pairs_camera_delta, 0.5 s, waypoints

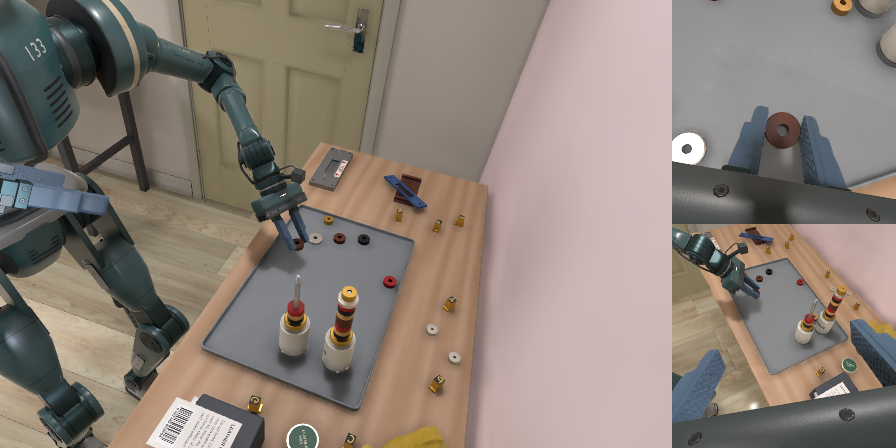R -296 -36 495, 59 12 80, 76 26 -60, 110. L -86 38 982, 40 90 16, -70 41 -59, 29. Base. Camera 758, 10 -75 -66

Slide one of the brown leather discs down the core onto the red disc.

R: position x=+0 y=+0 z=+0 | L: position x=+12 y=-3 z=-190 rotation rx=-1.4 ry=+12.6 rz=+11.1 grip=-6
